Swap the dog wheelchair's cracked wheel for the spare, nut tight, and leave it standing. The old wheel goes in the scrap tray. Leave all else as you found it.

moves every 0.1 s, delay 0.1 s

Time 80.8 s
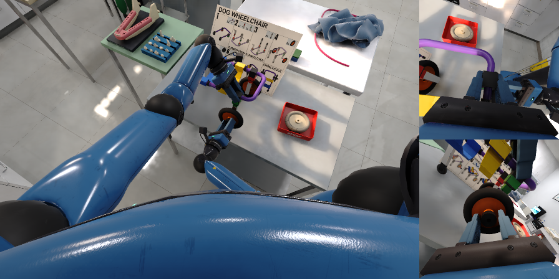C566 R522682352548514587553417484040e552651251 L530658365558569457452486413030e471606315

R500499499483495468500
R500499499492498486500
R500500499497499495500
hold
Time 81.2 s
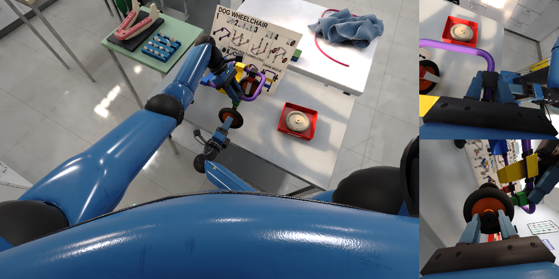C566 R522682352548514587517402506038e552651251 L530658365558569457452486413030e471606315

hold
hold
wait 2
R500500500512504522500
R500500500524507543500
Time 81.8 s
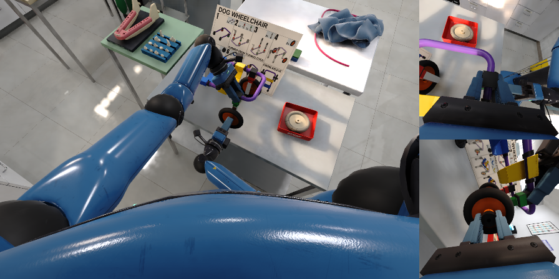C566 R522682353548513587529404499030e552651251 L530658365558569457453486413030e471606315

R500500500528508550500
R500499499528508551500
R500499499528508551500
R500499500528508551500
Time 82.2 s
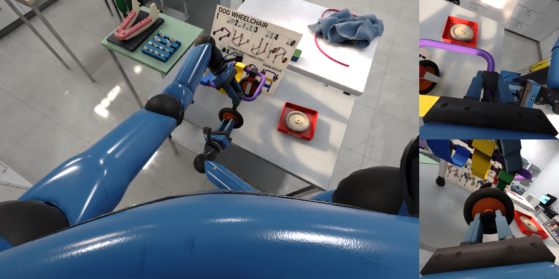C566 R522682352548513587583459461030e552651251 L530658365558569457453486413030e471606315

R500499500528508551500
R500499499528508551500
R500499499528508551500
R500499499529508552500
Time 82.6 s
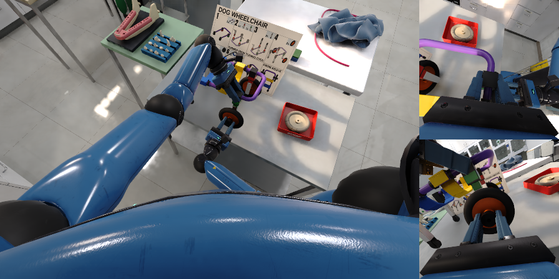C566 R522682353548513587580535451030e552651251 L530658365558569457453486413030e471606315

R500499499529508552500
R500499499528508551500
R500499499528508551500
R500499499528508551500
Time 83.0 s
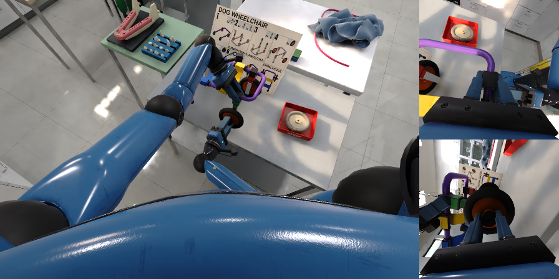C566 R522682353548513587511597479030e552651252 L530658365558569457453486413030e471606315

R501499499528508551500
R501499499527508548500 L499498500500501500500
R501499499520506536500
R500499499513504523500
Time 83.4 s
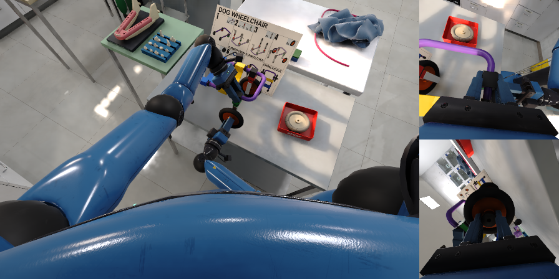C566 R522682353548514587450586514030e552651252 L530658365558569457453486413030e471606315

R500500499509503516500
R500500499509502515500
R501500499509502515500
R501500499508503515500
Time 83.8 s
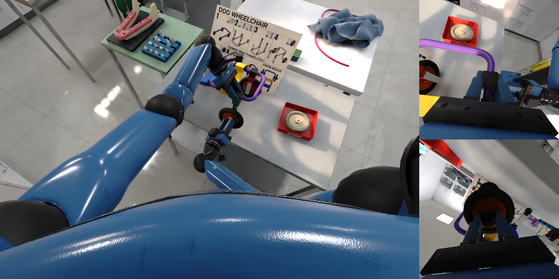C566 R522681353547513587429564529030e552651252 L530658365558569457453486413030e471606315

R500500499508503515500
R500500499509503515500
R501500499509503515500
R501499499508503515500
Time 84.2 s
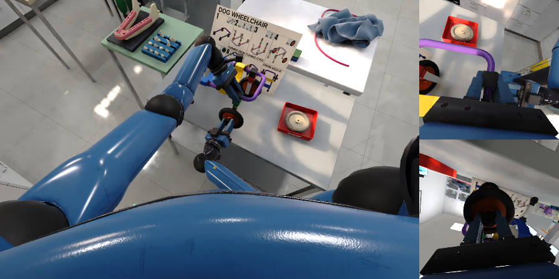C566 R522681353547513587418541539030e552651252 L530658365558569457453486413030e471606315

R501499499508503515500
R500500499509503516500
R500500499509503516500
R500500499508503515500
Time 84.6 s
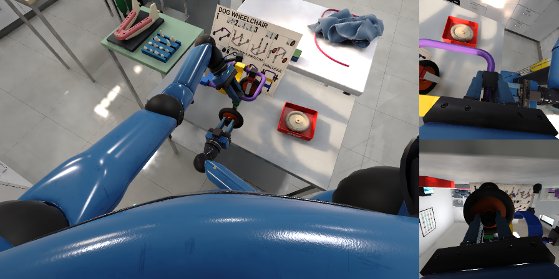C566 R522681353548513587412515546030e552651252 L530658365558569457453486413030e471606315

R501500499508502515500
R501500499509502515500
R501500499509503516500
R500499499508503516500
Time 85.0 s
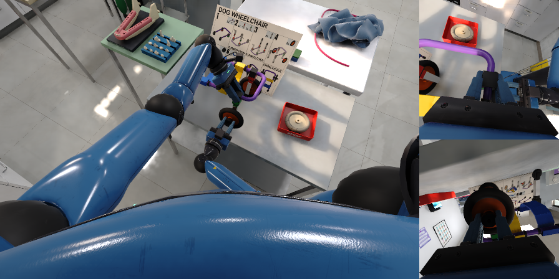C566 R522682353547513587414488549029e552651251 L530658365558569457453486413030e471605315

R500499499508503515500
R500499499509503515500
R500499499509502516500
R501499499509502516500
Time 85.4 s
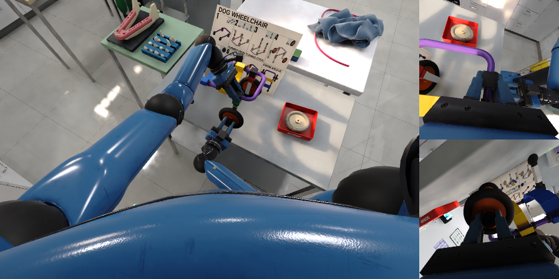C566 R522682353548513587421463549029e552651251 L530658365558569457453486413030e471605315

R501499499509503516500
R500499499509503516500
R500499499509503516500
R500499499500500499500 L500498500500500500500
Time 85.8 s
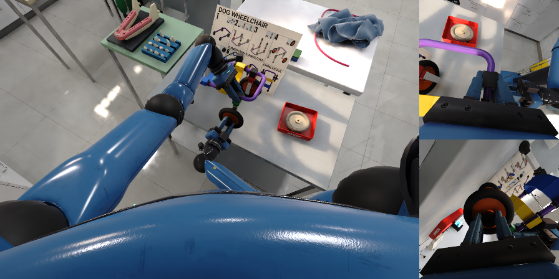C566 R522682353548513587431444546030e552651252 L530658365558569457452486413030e471605315

L500498500
hold
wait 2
R499500499500500500526
hold
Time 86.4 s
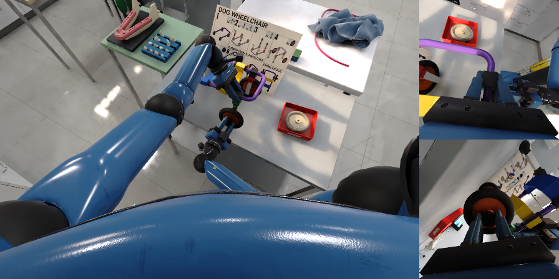C566 R522682353548513587429447547029e552651252 L530658365558569457452486413030e471605315

hold
hold
hold
hold
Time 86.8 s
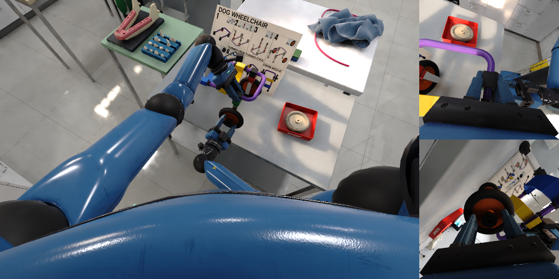C566 R522682353548513587429448547055e552651252 L530658365558569457452486413030e471605315

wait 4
R500499499
R496498492
R491496482
R496492475496497503500
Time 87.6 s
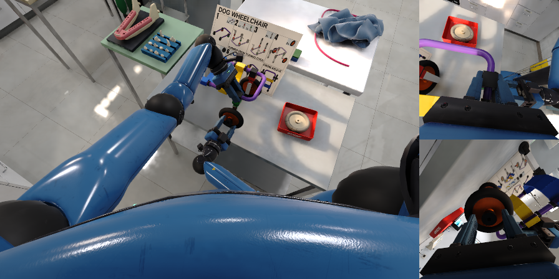C566 R520681349548513587429447547055e553651251 L530658365558569457453486413030e471605315

R507487471491493506500
R519482472488490508500 L499500498501500500500
R527479476485488510500 L499502496502500499500
R531478478484487511500 L498505495504499499500
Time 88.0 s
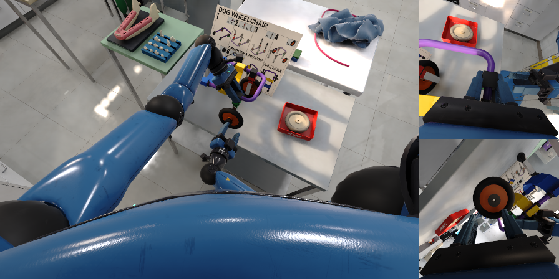C566 R527674338533534588429448547055e571648237 L530659364558569458452488413030e470608313

R529478477485488511500 L497507492505500498500
R522481481489490508500 L496508491505500498500
R514486488493493505500 L496507491505500498500
R508493494496497503500 L496506492504500498500
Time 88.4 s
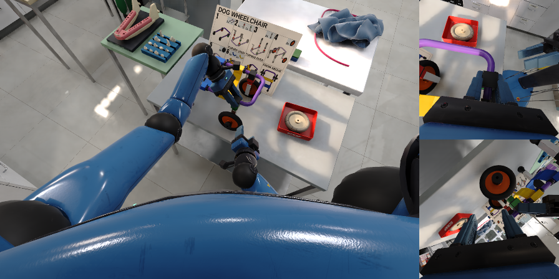C566 R537667330515552584428447546055e579642221 L529662361560571463453495412030e468617308

L497505494503500499500
L498504497502500499500
R500499500 L499503498502500499530
L499501498
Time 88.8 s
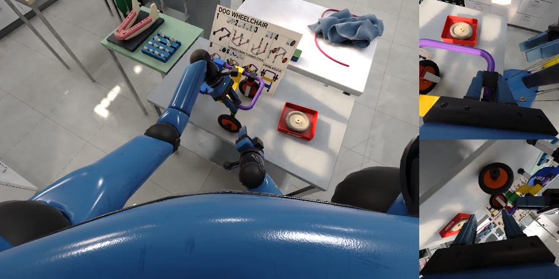C566 R538666329513555583429447546055e578640217 L528665359562571467452500412030e466623303

L499501499
L500501499
hold
hold
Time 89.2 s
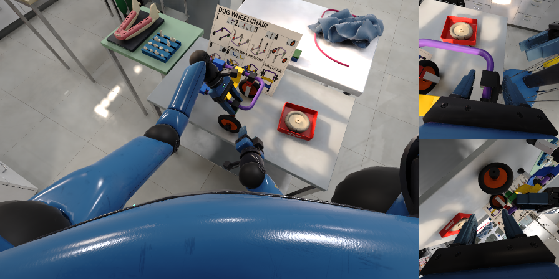C566 R538666329513554583429447546055e578640217 L528665359562571467452501412060e466623302

hold
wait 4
L500501500
hold
hold
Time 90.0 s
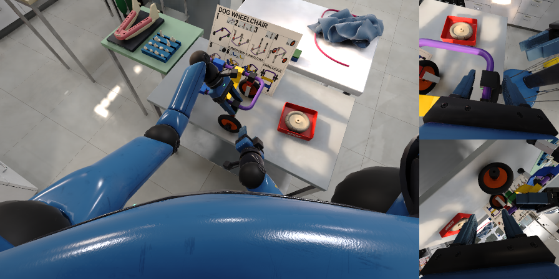C566 R538666330513554583429447546055e578640217 L528665359562571467452501412060e466623302

L490489505
L480479508502499499500
L473475506506494497500
L468477500509489495500
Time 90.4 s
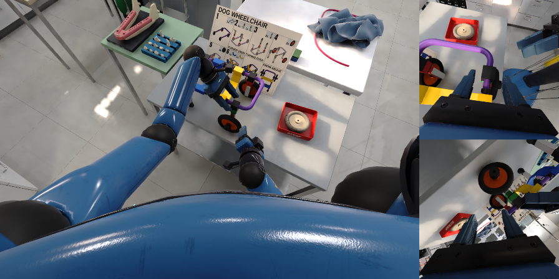C566 R538666329513555583429447546055e578640217 L521658361565571473456505410060e462626301

L467481493512486493500
L469485488515483492500
L472488487515483492500
L476490489513486493500
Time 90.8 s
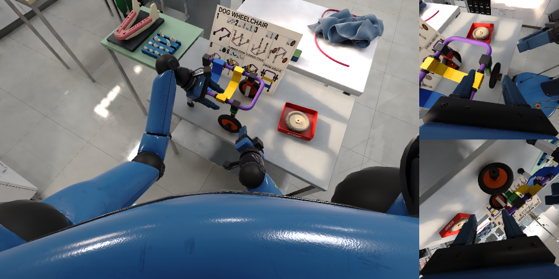C566 R538666330513554583429447546055e579640217 L509652358574567500477526406060e454638287

L484493493509491495500
L493497498504496498500
hold
hold
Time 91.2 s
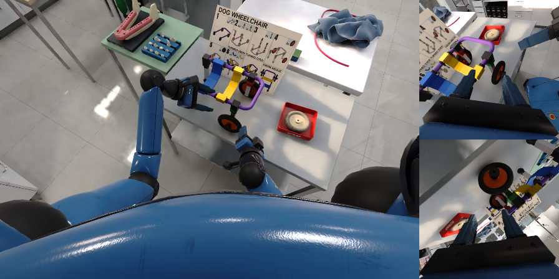C566 R538666330513554583429447546055e578640217 L503649356577562516489537408060e449645274

L501500500
hold
hold
L500500499
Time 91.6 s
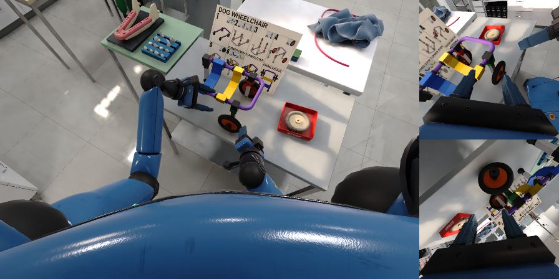C566 R538666329513554583429447546055e578640217 L503649356577562516489537408060e449644274

L500500499
hold
hold
hold
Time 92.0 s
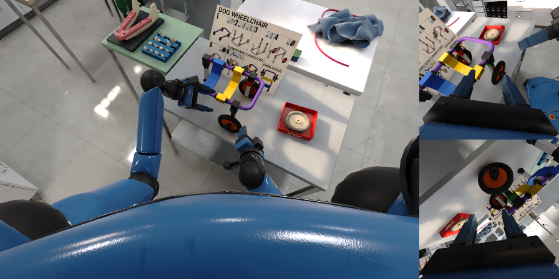C566 R538666329513554583429447546055e578640217 L503649355577562516489537408060e449645273

hold
hold
hold
hold
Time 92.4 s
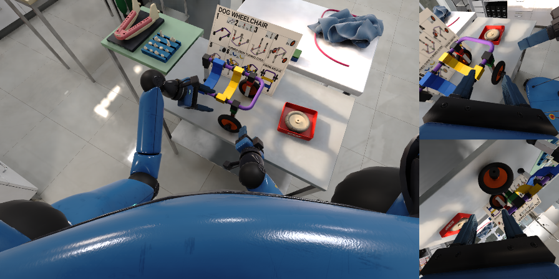C566 R538666330513554583429447546055e578640217 L503649355577562516489537408060e449645274

hold
hold
hold
hold
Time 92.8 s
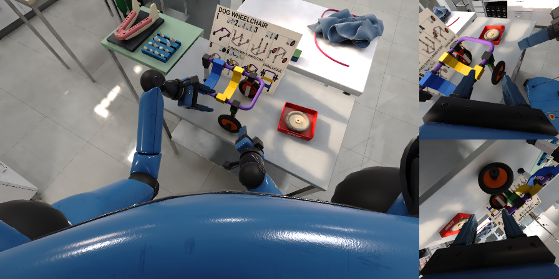C566 R538666329513554583429447546055e578640217 L503649355577562516489537408060e449645273

done
